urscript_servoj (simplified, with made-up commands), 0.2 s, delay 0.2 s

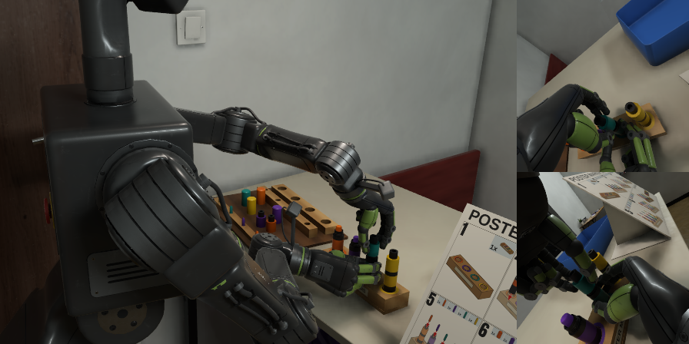R joints 37 -12 -80 64 138 98 -2, 525 85 822, 94 21 -28, 22 -98 0, 17, tips 15 30 124, 24 62 125, 7 62 125, -10 43 56, -22 41 51. L joints 71 27 -81 101 36 -91 88, 530 87 870, 1 -1 -100, -96 -29 0, 26, tips 15 -26 124, 23 -67 125, 6 -66 125, -10 -40 66, -21 -39 59. Torso joints 392. Base. Camera -63 -747 1405, 35 87 -36, 93 -37 2
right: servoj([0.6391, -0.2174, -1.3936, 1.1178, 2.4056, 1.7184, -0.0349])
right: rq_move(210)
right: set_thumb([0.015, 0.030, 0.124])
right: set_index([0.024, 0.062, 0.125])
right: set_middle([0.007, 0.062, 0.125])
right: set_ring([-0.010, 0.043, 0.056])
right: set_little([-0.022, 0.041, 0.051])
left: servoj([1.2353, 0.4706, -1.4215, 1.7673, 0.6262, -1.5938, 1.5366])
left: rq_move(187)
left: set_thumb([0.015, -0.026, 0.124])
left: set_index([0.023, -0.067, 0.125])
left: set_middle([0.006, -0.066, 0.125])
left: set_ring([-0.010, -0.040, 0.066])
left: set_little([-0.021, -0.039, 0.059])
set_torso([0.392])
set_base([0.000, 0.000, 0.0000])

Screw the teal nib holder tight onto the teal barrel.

right: servoj([0.6402, -0.2180, -1.3935, 1.1208, 2.4055, 1.7208, -0.0382])
right: rq_move(249)
right: set_thumb([0.017, 0.059, 0.112])
right: set_index([0.022, 0.048, 0.120])
right: set_middle([0.005, 0.045, 0.117])
right: set_ring([-0.011, 0.042, 0.056])
right: set_little([-0.021, 0.042, 0.052])
left: servoj([1.2436, 0.4042, -1.4234, 1.7132, 0.6314, -1.7269, 1.6918])
left: rq_move(208)
left: set_thumb([0.015, -0.032, 0.124])
left: set_index([0.023, -0.061, 0.125])
set_torso([0.391])
set_base([0.000, 0.000, 0.0002])
